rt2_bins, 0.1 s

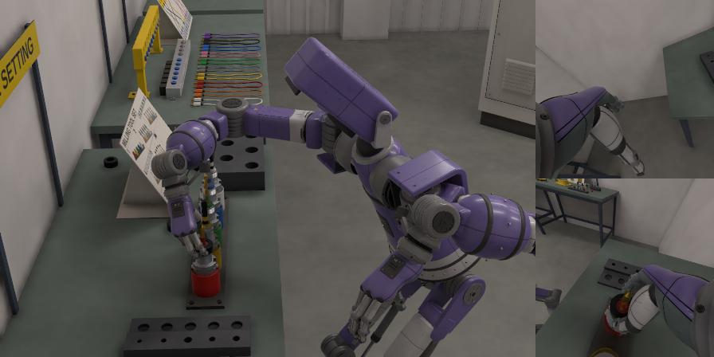R 487 -154 158, -39 0 -92, 44 88 -18, 44, tips 16 18 124, 24 76 125, 7 78 125, -10 42 56. L 334 429 322, 0 0 -100, -99 -17 0, 96, tips 15 12 123, 21 -106 124, 4 -106 125, -13 -107 122. Base. Camera 923 1281 1217, -34 -79 -50, -91 40 -1

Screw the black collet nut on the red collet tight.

0 128 127 128 129 128 92 177 128 128 128 128 128 128 128 128 128 128 128 128 128 128 128 128 128 128 0 128 128 128 128 128 128 128 128 128 128 128 128 128 128 128
